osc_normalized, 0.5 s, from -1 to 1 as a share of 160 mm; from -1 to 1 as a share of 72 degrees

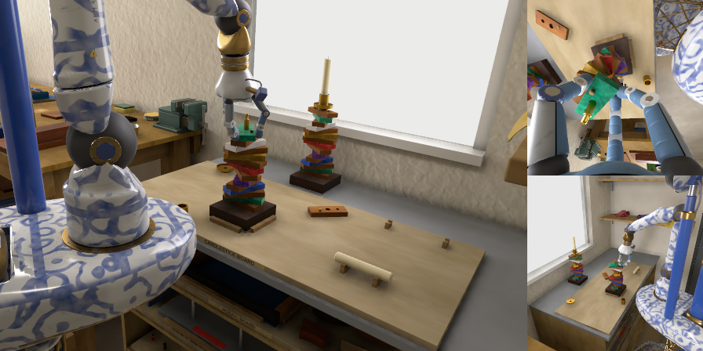R 368 101 249, 14 11 -98, -92 38 -9, 27, tips 0 -45 149, 6 7 147, -9 6 147. Base. Camera -49 -721 499, 48 80 -36, 87 -49 5

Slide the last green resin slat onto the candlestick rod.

[-0.025, -0.050, 0.071, 0.000, 0.000, 0.000, 0.14, 0.000, -0.068, -0.012, 0.145, 0.076, 0.000, -0.134, 0.082, 0.000, 0.000, 0.000, 0.000]
